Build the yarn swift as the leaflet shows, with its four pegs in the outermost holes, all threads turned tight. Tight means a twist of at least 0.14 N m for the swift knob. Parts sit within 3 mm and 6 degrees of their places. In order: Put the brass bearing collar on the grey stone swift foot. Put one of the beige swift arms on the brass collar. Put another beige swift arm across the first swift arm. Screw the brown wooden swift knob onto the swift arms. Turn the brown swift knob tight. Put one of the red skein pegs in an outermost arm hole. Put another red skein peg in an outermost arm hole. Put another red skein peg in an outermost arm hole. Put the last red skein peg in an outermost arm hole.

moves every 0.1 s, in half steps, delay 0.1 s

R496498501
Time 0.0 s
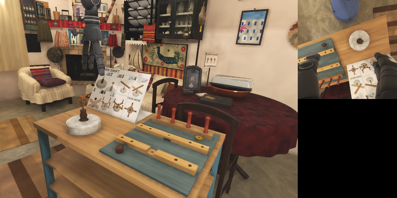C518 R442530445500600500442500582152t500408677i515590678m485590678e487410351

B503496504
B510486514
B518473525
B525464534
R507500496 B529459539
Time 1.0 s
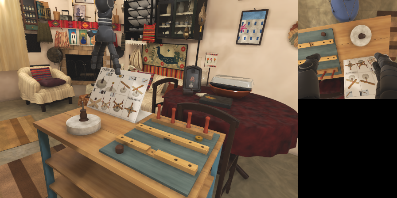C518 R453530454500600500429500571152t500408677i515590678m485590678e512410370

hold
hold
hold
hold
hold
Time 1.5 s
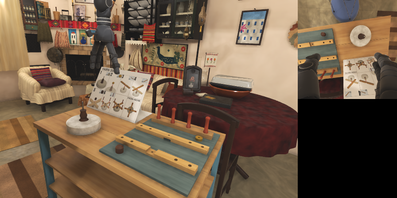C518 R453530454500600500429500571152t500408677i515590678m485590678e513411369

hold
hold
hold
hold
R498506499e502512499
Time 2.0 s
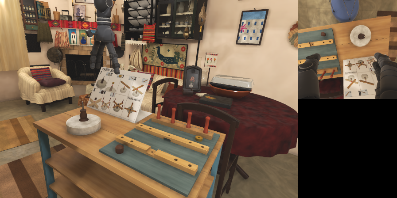C518 R452530454500600500429500571152t500408677i515590678m485590678e513410369

R498518499e502524501
R498532499e502538501
R496542501e504548501
R496554501e505556504
R496550501e503552503
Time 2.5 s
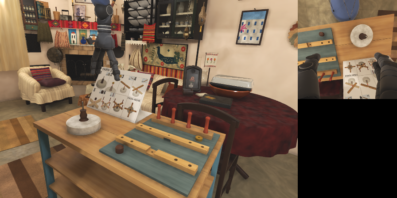C518 R452540454500600500429500571152t500408677i515590678m485590678e513420370

R496546499e504550501
R498538499e502546499
R498540499e502546499
R496538501e502546501
R496540501e502546501
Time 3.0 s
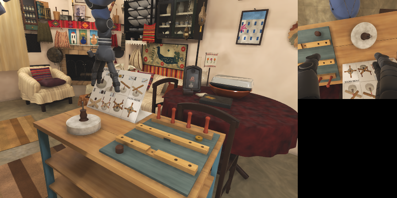C518 R452552454500600500429500571152t500408677i515590678m485590678e513432370

R498540499e502546501
R498534499e502542499
R496520499e499532496
R496508499
hold
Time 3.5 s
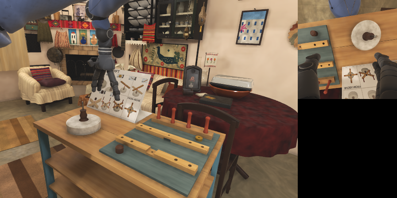C518 R452560454500600500429500571152t500408677i515590678m485590678e513441369

hold
hold
hold
R498498501
hold
hold
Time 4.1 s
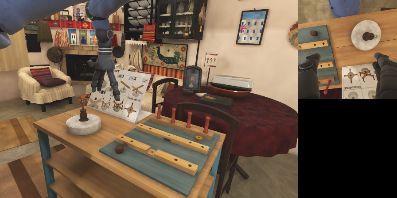C518 R452560454500600500429500571152t500408677i515590678m485590678e513441369

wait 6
R511502497t500505500i500495500m500495500
R529508494500498500500t500512500i500488500m500488500
R551514490t500511500i500489500m500489500
R569520487500496500500t500510499i500490499m500490499
R584524486500494500500t500507499i500490499m500490499e536518459
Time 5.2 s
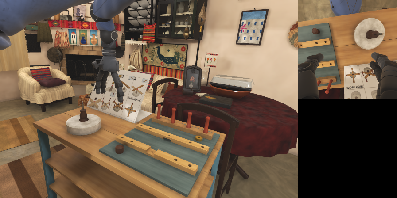C518 R461562453500600500428500570136t500420677i515578679m485578679e518443363

R593526484501494498500t500506500i500489500m500489500e534516456
R599528484501496498500t500506500i500488500m500488500e537520455
R599528484500496500500t500507500i500488500m500487500e536526457
R597528483501494498500t500508500i500488500m500488500e531524459
R597528483501494498500t500508500i500488500m500488500e528522463
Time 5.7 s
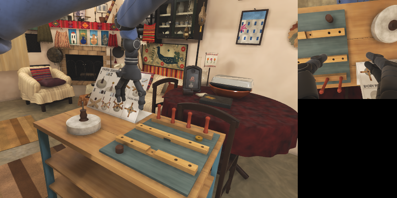C518 R491571448499600500424499565104t500432677i515559678m485558678e527448351

R599528482501494498500t500508500i500488500m500488499e526520464
R599526482501494498500t500509500i500488495m500488495
R599526482501494498500t500509500i500488490m500488489
R601528485501496498500t500510500i500486483m500487484
R599528484501496498500t500510500i500490487m500490488e517522478
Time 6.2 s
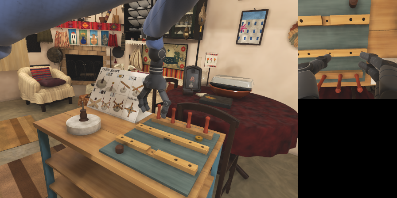C518 R519579443499600500421499561070t500446677i515538668m485538667e534454341

R599528484501494498500t500512492i500497492m500496493e514520481
R597526483501494498500t500512487i500499498m500498498e515524486
R597528483501496498500t500512483e514526488
R599526484501496496500t500509493i500497500m500498499e521542486
R597526483501494496500t500507502i500493498m500494498e525556487
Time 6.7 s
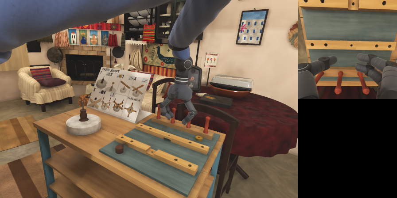C518 R544587438499600500418499557047t500464662i515533660m485532660e538461336

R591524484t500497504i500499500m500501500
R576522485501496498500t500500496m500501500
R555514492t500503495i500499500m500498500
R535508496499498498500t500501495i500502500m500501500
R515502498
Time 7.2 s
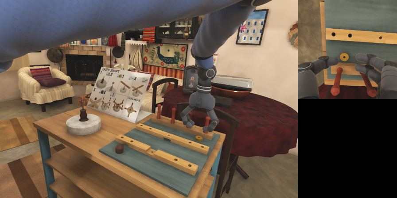C518 R565593434499600500416500554040t500467660i515530660m485530659e541468334

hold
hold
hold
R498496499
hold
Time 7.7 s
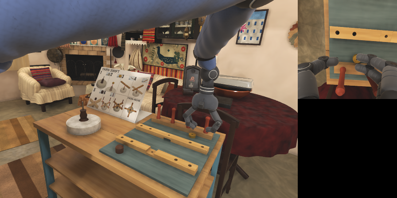C518 R566594434500600500416500554044t500466658i515532660m485532660e541468334

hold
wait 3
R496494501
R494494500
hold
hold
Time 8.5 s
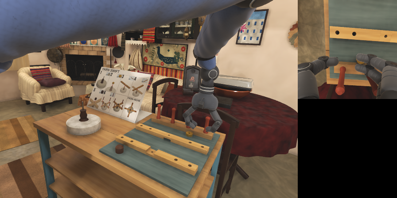C518 R566593434500600500416500554044t500466658i515532660m485532660e541468334

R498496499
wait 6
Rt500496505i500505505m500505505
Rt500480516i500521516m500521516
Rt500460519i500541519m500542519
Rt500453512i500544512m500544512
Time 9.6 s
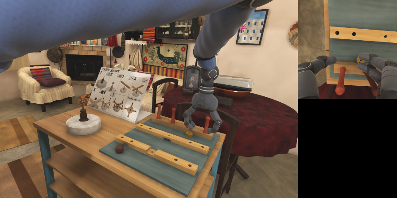C518 R566593434500600500416500554087t500445674i515555676m485555676e541468334

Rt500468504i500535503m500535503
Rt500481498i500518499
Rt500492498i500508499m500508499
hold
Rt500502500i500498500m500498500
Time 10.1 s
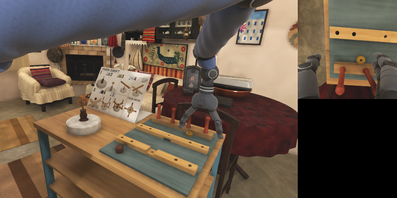C518 R566593434500600500416500554152t500408677i515590678m485590678e541468334

R495486503500498500500t500511500i500489500m500489500
R491474508t500512500i500489500m500489500
R485456516500494500500t500510499i500490499m500490499
R478446523500492500500t500508499i500490499m500490499e484472518
R472442531500486500500t500506500i500489500m500490500
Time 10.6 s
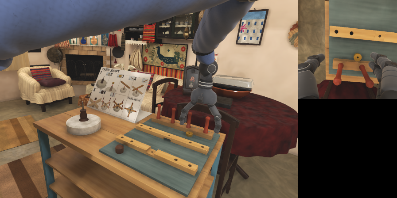C518 R563584438500600500413500549126t500425677i515573678m485573678e539463336

R466446538500480500500t500506500i500488500m500489500
R469458534500482500500t500506500i500488500m500488500
R478474525500488500500t500507500i500488500m500489500
R488488513500494500500t500507500i500488500m500488500
Rt500508500i500488500m500488500
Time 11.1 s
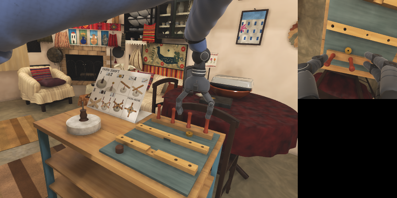C518 R558576445500600500408500539101t500434677i515556678m485558678e535457342

Rt500509500i500488500m500488500
R496496499t500509500i500488500m500488500
Rt500509500i500488500m500488500
Rt500509500i500488500m500488500
Rt500511500i500495500m500490500
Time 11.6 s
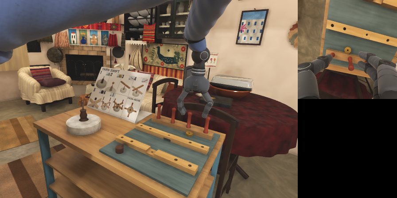C518 R558576445500600500408500539069t500447677i515538678m485539678e535457342

Rt500512500i500495500m500495500
Rt500512500i500496500m500496500
Rt500512500m500498500
Rt500505499i500494499m500494499
Rt500502500i500499500m500499500
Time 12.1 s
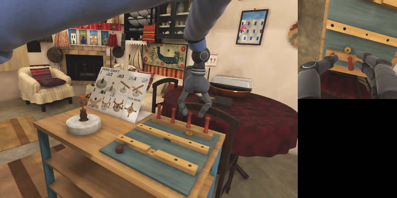C518 R558576445500600500408500539044t500464676i515531678m485531678e535457342

Rt500502500m500501500
hold
R496504499500498500500i500500501m500499500
R496516499501496498500t500505499i500495499m500495499
R496536499t500502500i500498500m500498500
R496556499t500506499i500495499m500496499
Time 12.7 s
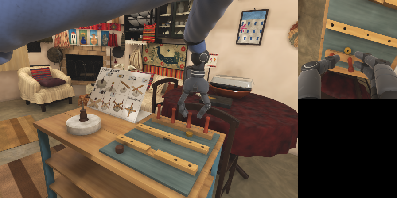C518 R557581445501600500407501537038t500468676i515529678m485529678e536460342

R498570499t500501500i500501500m500500501e510542514
R498574499i500501500e511546512
R496566501e517562505
R496552499e519564499
R499536498
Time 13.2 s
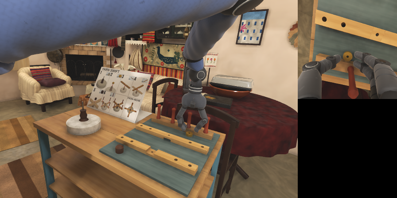C518 R558600445501600500407501537037t500470676i515529678m485529679e540473344

R496526499
R496516501
R496506501
R498502499m500501500
hold
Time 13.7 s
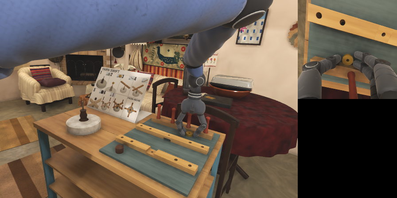C518 R557603445501600501407500537037t500470676i515529678m485528678e540476344

hold
Rt500502500i500497500m500497500
Rt500504500i500496500m500496500
Rm500495500
Rt500504500i500496500m500495500
Rt500504500i500496500m500495500
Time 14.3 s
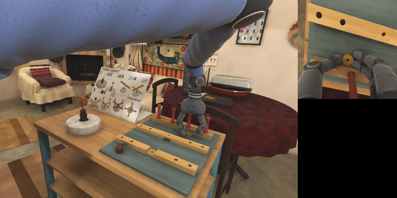C518 R557603445501600501407500537030t500473676i515526678m485526678e540476344

Ri500496500
Rt500499500i500496500m500501500
Ri500496500
Ri500496500
Ri500496500
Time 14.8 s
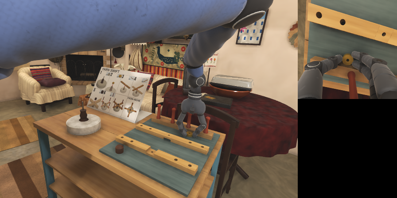C518 R557603445501600501407500537026t500474676i515520678m485525678e540476344

Ri500496500
Ri500496500
Ri500496500
Ri500501500
Rt500503499i500498499m500497499
Rt500508498i500495498m500494498
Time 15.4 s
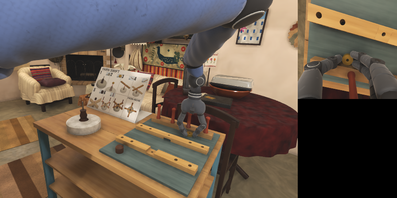C518 R557603445501600500407501537025t500474676i515517678m485525678e540476344

Rt500511497i500492498m500491498
Ri500493498
hold
Rt500510497i500494498m500492498
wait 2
R495496496
R493488496
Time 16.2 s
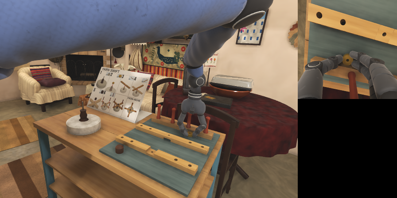C518 R557604445501600500407501537021t500476676i515515677m485524677e540475344

R495474496
R495462496
R480456492
R461458484
R442474472
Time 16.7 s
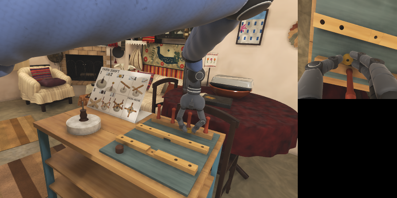C518 R552595442501600501407501537021t500476676i515515677m485524678e540471339

R426488463e505488468
R416496460
R416496460
R416496460
R418496460e505496476
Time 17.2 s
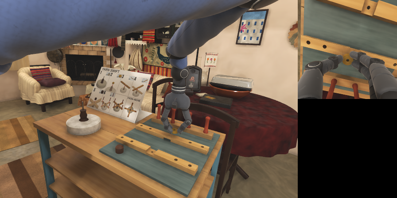C518 R532594432502600501407501537021t500476676i515515677m485524678e542468331

R416498460
R418496460
R417498458
R416498460e503500489
R418498460e502500494
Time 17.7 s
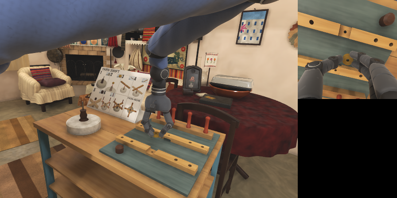C518 R510594421501600501407501537021t500476676i515515677m485524678e543467326

R416496460e501500496
R416498460
R418498460e499498504
R418498460e498498508
R421496464e500500508
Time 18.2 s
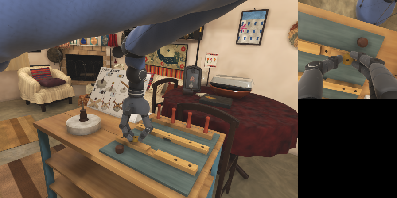C518 R488594411501600501407501537021t500476676i515515677m485524678e542466328

R433498467e499502510
R449500476e499504510
R469508486e503510505
R485516493
R496518499
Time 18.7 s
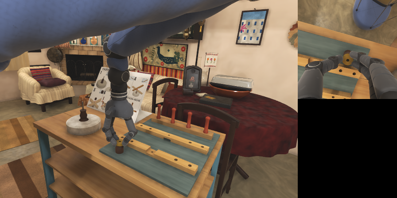C518 R476596405501600500407501537021t500476676i515515677m485524678e541467332

R498518501
R498514499
hold
hold
R498490499
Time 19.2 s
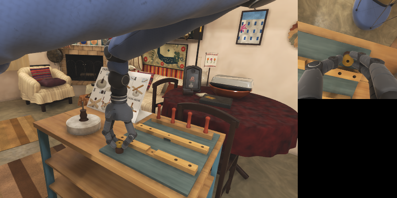C518 R476598405500600500407500537021t500476676i515515677m485523677e542468332

R495476503
R486456510500498500500
R474440523e484460512
R454442542501496498500e472456544
R436450560501494498500e464462571
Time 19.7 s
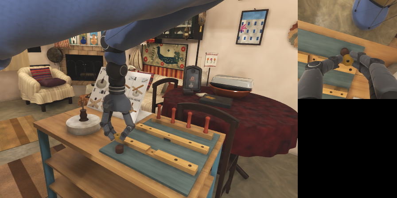C518 R469586412501600501406501535021t500476676i515515677m485524678e538460337

R430456566498494499500e461472580
R430456566500494500500e458472575
R430456565502494501500e456472570
R428456564502494501500e455472566
R428456566500494500500e452476567
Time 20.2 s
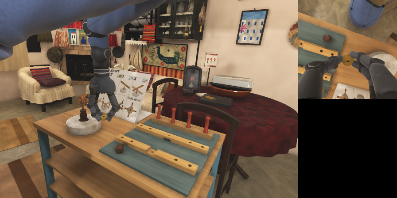C518 R453576429501600501405501530021t500476676i515515677m485524678e525451359

R430456566500494500500e449476566
R429456568500494500500e447476563
R428462566500494500500e445480563
R425472567502494501500e443488564
R425480569502494501500e440494565
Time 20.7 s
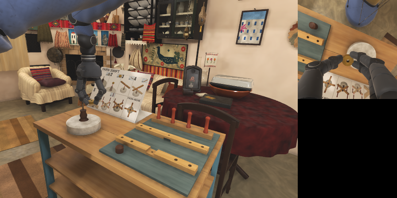C518 R432566449501600501403501524021t500476676i515515677m485524678e509444378

R430488565502494501500
R442496553
R465510533500498500500
R481518515
R493514504502498501500
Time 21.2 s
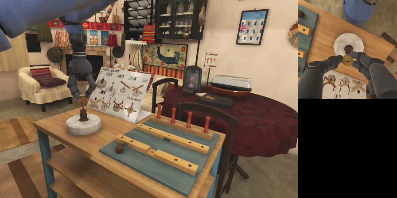C518 R422567459501600500402501521021t500476676i515515677m485524678e498446391

R498504501
hold
hold
hold
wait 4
R497504497m500491497
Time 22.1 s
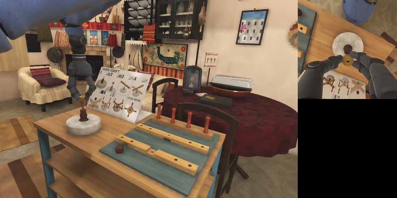C518 R422568459501600501402501521021t500476676i515515677m485524678e498446391

R495512494
R495518494501500502500
R497518497
R499518498
R496516499e498508508
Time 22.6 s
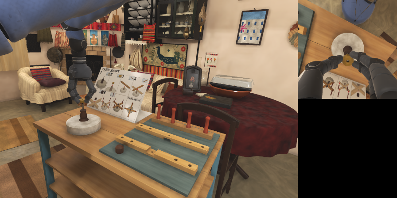C518 R422573458500600501402500521021t500476676i515515677m485524678e500450391

R496512499
R496508499
R498504499
hold
hold
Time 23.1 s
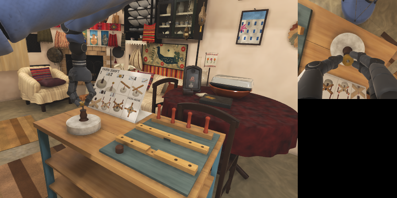C518 R421575458500600502402500521021t500476676i515515677m485524678e500451392

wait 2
R496508499
R498518499
R498522501
R498522501
R496522499
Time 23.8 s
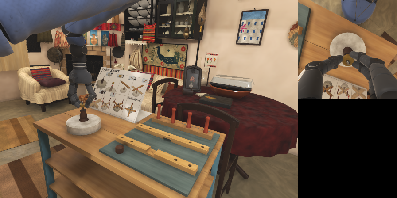C518 R422580458500600501402500521021t500476676i515515677m485524678e500454394

R496520499
R496510499
hold
hold
Rt500505499i500497500m500495499
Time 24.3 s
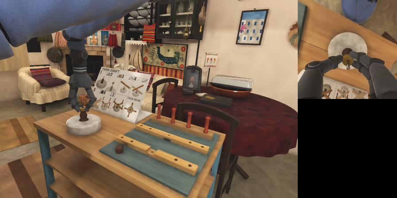C518 R421583458500600502402500521021t500476676i515515677m485524678e501456395

Rt500501500i500499500m500499500
Rt500499500i500501500m500502500
Rt500497500i500503500m500503500
Rt500496500i500504500m500504500
Rt500495500i500510500m500505500
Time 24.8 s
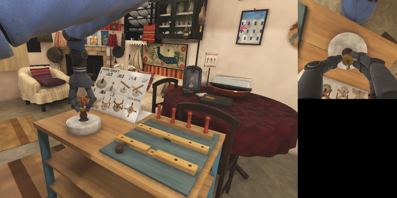C518 R421583458500600502402500521028t500473676i515518678m485527678e501456395

Rt500497500i500511500m500503500
Rm500501500
hold
R498500499
hold
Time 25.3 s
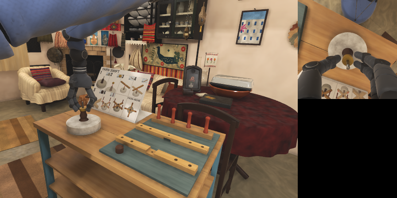C518 R421583458500600502402500521037t500470676i515529678m485530678e501456395

Rt500499500
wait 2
R498484501t500494500i500506500m500506500
R498466499
R498444499e495464482
R501430496e495454475
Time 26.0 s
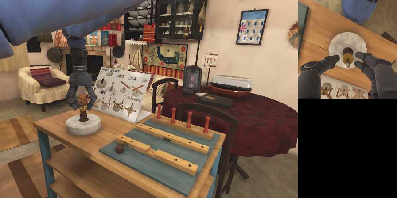C518 R422577458500600502402499521049t500464676i515534678m485535678e500452392

R517434486498492499500i500501500
R537450476498482499500
R559474466500474500500
R572494455500466500500
R580508451498464499500e551496434
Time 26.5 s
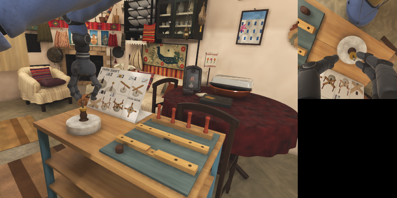C518 R432566452500600502400500506050t500463676i515535678m485536678e509444378

R578516450499464498500e547496435
R577522452499464498500e549506435
R578530450499464498500e553516435
R580534451499464498500e551518436
R580534451501464498500e547520435
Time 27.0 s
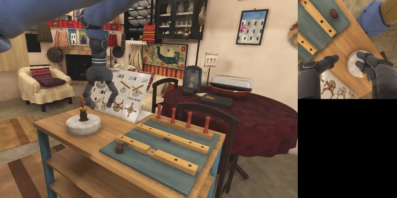C518 R456573437500600501405501468050t500463676i515535678m485536678e522446360

R580534451498464499500e546520432
R580536451498464499500e541522433
R577536452501464498500e539522433
R578534450501464498500e538524430
R580534451499464498500e535524431
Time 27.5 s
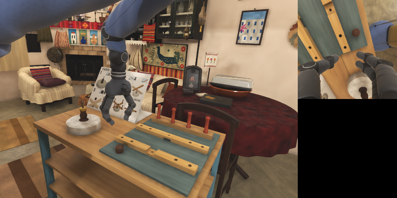C518 R479584423500600501422500438050t500463676i515535678m485536678e533451340

R579534453499464498500e533526433
R572530457501468498500e527522437
R562528460501472498500e524522442
R544520472501478498500e514516462
R529512482499486498500
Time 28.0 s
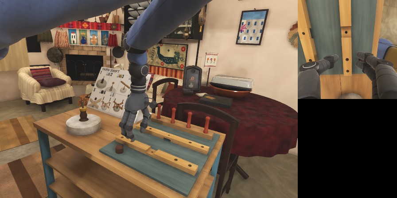C518 R496592412500600501441501419050t500463676i515535678m485536678e539456325

R513502491499494498500
hold
hold
hold
hold
R500512500t500503500i500497500m500497500
